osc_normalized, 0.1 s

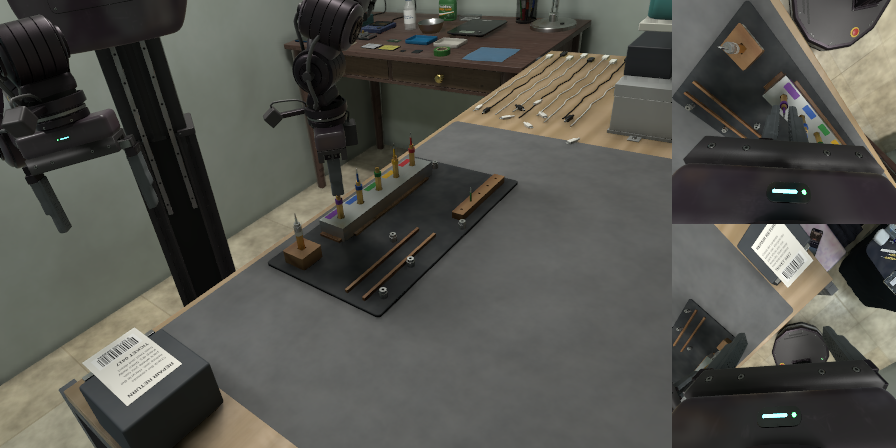R 460 -53 220, 16 7 -99, -16 -98 -10, 110. L 346 292 99, 0 0 -100, -97 25 0, 12. Base. Camera 1133 91 539, -82 20 -54, 31 94 -13

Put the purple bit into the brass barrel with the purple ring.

[0.000, 0.000, 0.000, 0.000, 0.000, 0.000, -1.00, 0.000, 0.000, 0.000, 0.000, 0.000, 0.000, 0.71, 0.000, 0.000, 0.000]
